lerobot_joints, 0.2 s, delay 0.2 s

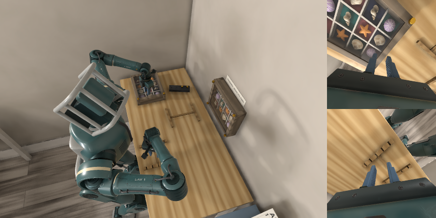R joints 106 16 -106 128 -85 72 38, 272 -19 122, 2 -1 -100, -95 31 -2, 31. L joints 74 113 -85 126 -91 78 47, 241 476 105, 0 0 -100, 56 -83 0, 26. Torso joints 349. Base. Camera 284 -539 1180, 4 62 -78, 100 -7 0
{"right_j1.pos": 106.1, "right_j2.pos": 15.6, "right_j3.pos": -105.9, "right_j4.pos": 128.0, "right_j5.pos": -85.4, "right_j6.pos": 72.4, "right_j7.pos": 37.9, "right_grip.pos": 28, "left_j1.pos": 74.4, "left_j2.pos": 113.3, "left_j3.pos": -85.4, "left_j4.pos": 125.7, "left_j5.pos": -90.5, "left_j6.pos": 78.3, "left_j7.pos": 46.7, "left_grip.pos": 24, "t1.pos": 349.0, "forward.pos": 0.0, "left.pos": 0.0, "turn_left.pos": 0.0}

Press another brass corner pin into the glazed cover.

{"right_j1.pos": 106.0, "right_j2.pos": 15.6, "right_j3.pos": -106.0, "right_j4.pos": 128.0, "right_j5.pos": -85.5, "right_j6.pos": 72.3, "right_j7.pos": 37.9, "right_grip.pos": 28, "left_j1.pos": 76.0, "left_j2.pos": 94.6, "left_j3.pos": -82.9, "left_j4.pos": 103.0, "left_j5.pos": -90.4, "left_j6.pos": 82.6, "left_j7.pos": 15.4, "left_grip.pos": 24, "t1.pos": 349.5, "forward.pos": -0.1, "left.pos": 0.1, "turn_left.pos": 0.0}
